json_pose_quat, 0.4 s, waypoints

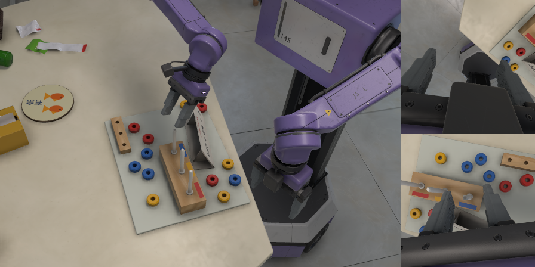R 506 -117 189, 50 -3 -86, -8 -100 -1, 45. L 549 240 265, 0 0 -100, 0 -100 0, 94. Base. Camera 1068 460 1098, -49 -41 -77, -70 71 6
{"right": {"position": [0.506, -0.117, 0.189], "rotation": [0.007, 0.965, -0.039, 0.261], "gripper": 0.045}, "left": {"position": [0.549, 0.240, 0.265], "rotation": [0.000, 1.000, 0.000, 0.000], "gripper": 0.094}, "base": [0.000, 0.000, 0.000]}

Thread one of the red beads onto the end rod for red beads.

{"right": {"position": [0.519, -0.202, 0.139], "rotation": [-0.015, 0.965, 0.050, 0.259]}, "left": {"position": [0.549, 0.239, 0.264], "rotation": [0.000, 1.000, 0.000, 0.001]}}
